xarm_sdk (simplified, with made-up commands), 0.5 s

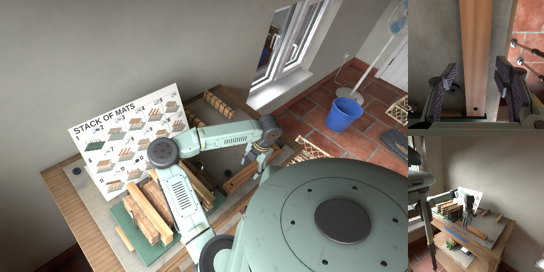R 202 -448 62, 0 0 -100, -87 50 0, 66. Base. Camera 294 171 891, 13 -64 -76, -94 -31 11
arm.set_servo_cartesian([201.7, -448.1, 62.0, -180.0, 0.1, -119.9])
arm.set_gripper_position(468)
base.move(0.0, 0.0, 0.0)

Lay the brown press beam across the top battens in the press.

arm.set_servo_cartesian([201.6, -448.2, 42.5, -180.2, 0.2, -119.9])
arm.set_gripper_position(140)
base.move(-0.1, -0.1, 0.0)
